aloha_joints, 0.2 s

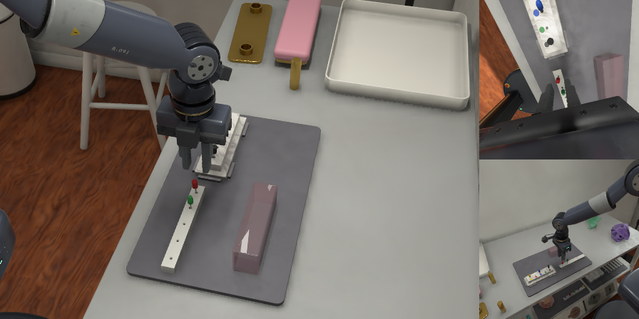R joints -43 44 79 0 57 130, 423 337 99, -1 0 -100, 100 4 -1, 24. Torso joints 454. Camera 691 -339 833, -19 68 -71, 96 27 0
[-0.744, 0.765, 1.386, 0.009, 0.992, 2.268, 0.22, 0.454]

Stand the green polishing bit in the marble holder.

[-0.696, 0.736, 1.476, 0.005, 0.937, 2.222, 0.22, 0.454]
